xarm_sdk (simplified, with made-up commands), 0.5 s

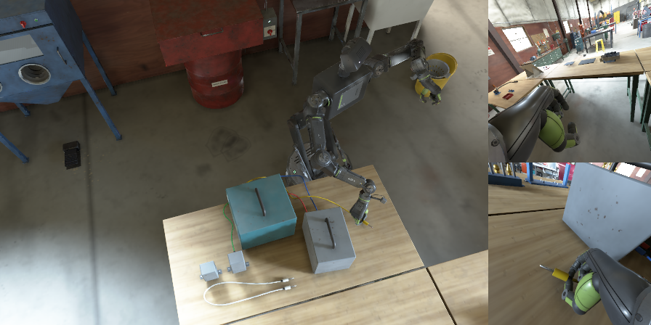R 639 -324 13, 32 5 -95, 17 -99 1, 0, tips 18 36 106, 19 53 107, 7 45 63, -10 42 57, -22 42 51. L 401 300 336, 34 -24 -91, -91 -32 -26, 15, tips 17 -26 107, 17 -68 108, 6 -43 75, -10 -40 67, -21 -39 59. Base. Camera 989 -1204 2040, -45 24 -86, 56 82 -6
right.set_servo_cartesian([639.2, -324.4, 13.4, 179.4, -19.1, 9.9])
right.set_gripper_position(0)
right.move_thumb(17.9, 35.7, 105.6)
right.move_index(19.1, 53.3, 107.4)
right.move_middle(6.8, 45.1, 62.8)
right.move_ring(-9.6, 41.6, 56.7)
right.move_little(-21.8, 41.8, 51.0)
left.set_servo_cartesian([401.4, 299.9, 336.4, -164.2, -19.5, -75.8])
left.set_gripper_position(133)
left.move_thumb(17.3, -25.8, 106.5)
left.move_index(17.2, -68.3, 107.9)
left.move_middle(6.3, -43.4, 74.7)
left.move_ring(-10.0, -39.8, 66.6)
left.move_little(-21.4, -39.4, 59.5)
base.move(0.0, 0.0, 0.0)

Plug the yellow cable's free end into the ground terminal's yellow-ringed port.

right.set_servo_cartesian([608.8, -331.0, 112.8, 180.0, -27.0, 11.4])
right.move_thumb(19.0, 49.2, 99.2)
right.move_index(21.1, 40.8, 101.0)
right.move_middle(6.8, 45.2, 62.6)
right.move_ring(-10.2, 43.4, 55.8)
right.move_little(-21.8, 41.9, 50.0)
left.set_servo_cartesian([400.6, 299.8, 337.1, -164.2, -19.5, -75.7])
left.move_thumb(17.3, -25.9, 106.5)
left.move_index(17.1, -68.2, 107.9)
left.move_middle(6.3, -43.3, 74.7)
left.move_ring(-10.0, -39.8, 66.5)
left.move_little(-21.1, -39.4, 59.2)
